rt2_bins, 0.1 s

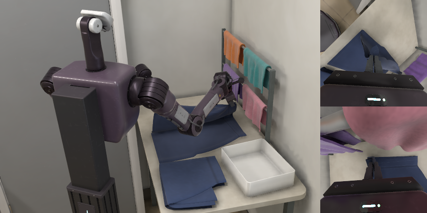R 688 -398 122, 44 -16 -88, -78 -56 -28, 5. L 438 -74 216, 37 -13 -92, 90 -20 39, 3. Base. Camera -1074 -763 1081, 80 36 -47, 37 -92 -7

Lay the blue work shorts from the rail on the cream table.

0 125 126 125 128 128 128 245 122 124 122 129 130 128 247 128 128 128
